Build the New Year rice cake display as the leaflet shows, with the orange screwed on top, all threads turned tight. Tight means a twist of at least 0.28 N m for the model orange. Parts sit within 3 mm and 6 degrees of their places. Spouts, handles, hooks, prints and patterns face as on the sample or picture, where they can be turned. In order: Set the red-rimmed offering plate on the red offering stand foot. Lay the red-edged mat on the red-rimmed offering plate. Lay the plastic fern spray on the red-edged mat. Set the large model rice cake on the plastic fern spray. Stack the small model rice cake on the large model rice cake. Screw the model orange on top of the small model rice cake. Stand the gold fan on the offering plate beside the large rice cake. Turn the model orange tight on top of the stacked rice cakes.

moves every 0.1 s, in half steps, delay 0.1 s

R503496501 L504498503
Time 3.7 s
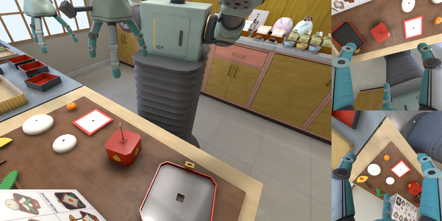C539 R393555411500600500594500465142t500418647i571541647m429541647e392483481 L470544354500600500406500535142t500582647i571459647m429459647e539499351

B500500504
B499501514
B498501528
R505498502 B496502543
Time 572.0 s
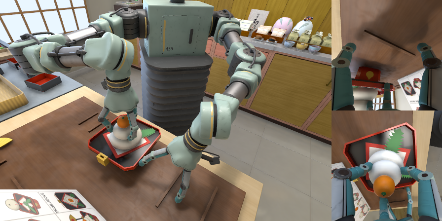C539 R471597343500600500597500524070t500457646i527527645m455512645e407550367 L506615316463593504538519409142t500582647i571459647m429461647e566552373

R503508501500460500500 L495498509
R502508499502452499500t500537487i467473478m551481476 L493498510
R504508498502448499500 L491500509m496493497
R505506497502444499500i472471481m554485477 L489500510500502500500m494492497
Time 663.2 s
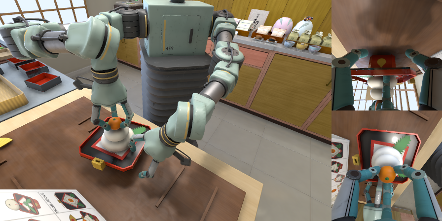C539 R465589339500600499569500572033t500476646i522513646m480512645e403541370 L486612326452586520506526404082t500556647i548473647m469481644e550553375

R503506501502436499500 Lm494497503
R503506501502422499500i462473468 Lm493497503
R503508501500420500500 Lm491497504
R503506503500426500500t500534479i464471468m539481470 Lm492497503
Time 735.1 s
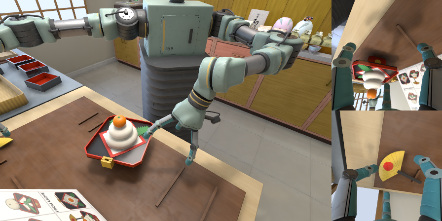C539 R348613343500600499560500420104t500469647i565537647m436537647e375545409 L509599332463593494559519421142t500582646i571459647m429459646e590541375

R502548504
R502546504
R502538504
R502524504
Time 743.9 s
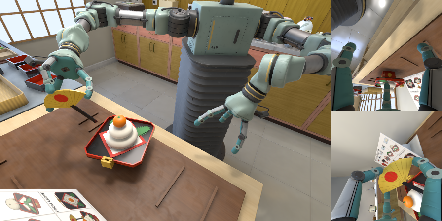C539 R433562336516526405533590530088t500481647i559535646m441535646e425538463 L548599345462593499547519414142t500582646i571459647m429459646e635541376

R516484487488502508500
R525484487487500506500e507450470
R530484483485502507500
R530488480485506507500
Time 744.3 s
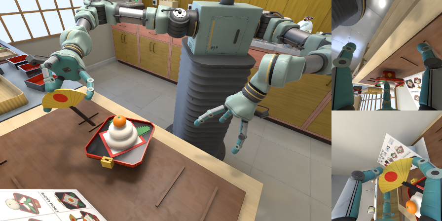C539 R435560333514520403530593523088t500481647i559535646m441535646e425534460 L548599345462593500547519414142t500582646i571459647m429459646e635541376

R529490479485508510500
R526494478488510510500
R523492480488510510500
R521490481487510509500
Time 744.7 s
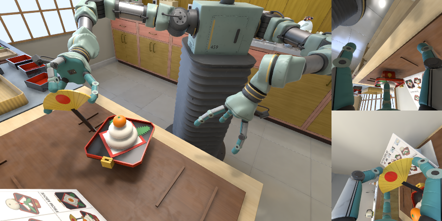C539 R439558330509512401526596514088t500481647i559535646m441535646e426527455 L549599345462593500547519414142t500582646i571459647m429459646e635541376

R529490479485512510500
R544490469482518516500
R562494460482526521500
R570502462486532523500
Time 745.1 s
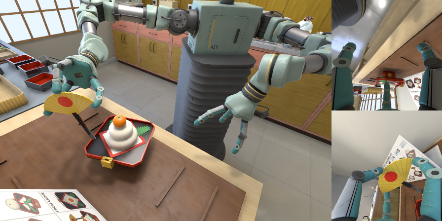C539 R444557325501504400520598504088t500481647i559535646m441535646e426529450 L548599345462593499547519414142t500582646i571459647m429459646e635541376

R575510468494532523500
R574512478501528523500
R573508484504522521500
R563504490506516517500
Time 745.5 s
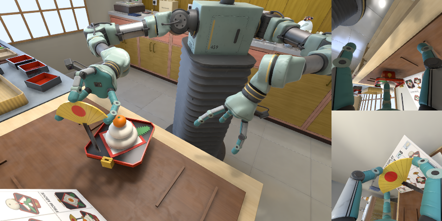C539 R455559319484499401508600498088t500481647i559535646m441535646e428555440 L548599345462593500547519414142t500582646i571459647m429459646e635541376

R546502494505510511500
R528500499503506508500
hold
hold
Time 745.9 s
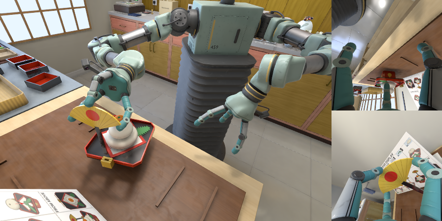C539 R462560318478501402501600501088t500481647i559535646m441535646e432567431 L549599345462593499547519414142t500582646i571459647m429459646e635541376

R502496503
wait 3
R502510503
R502522503501500502500
R502530503
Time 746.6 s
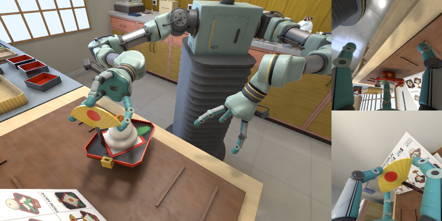C539 R462560318478501402500600500088t500481647i559535646m441535646e433567431 L548599345462593500547519414142t500582646i571459647m429459646e635541376

R501526502
R501516502
hold
hold
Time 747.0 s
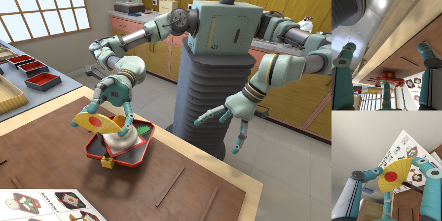C539 R462565318478501402500600501088t500481647i559535646m441535646e433569432 L548599345462593500547519414142t500582646i571459647m429459646e635541376

hold
hold
R502498503499502503500
R502500503
hold
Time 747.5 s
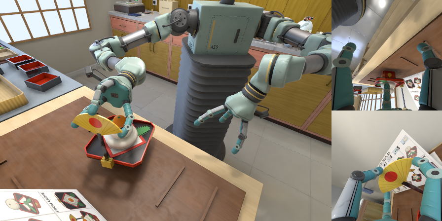C539 R462565318477501403499600501088t500481647i559535646m441535646e433570432 L548599345462593499547519414142t500582646i571459647m429459646e635541376

R504502502
R502502503
R502504503
R502506503
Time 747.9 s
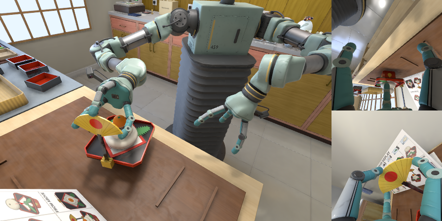C539 R462566318477501403498600501088t500481647i559535646m441535646e434570431 L548599345462593499547519414142t500582646i571459647m429459646e635541376

R502508503
R502510503
R502512503
R502512503
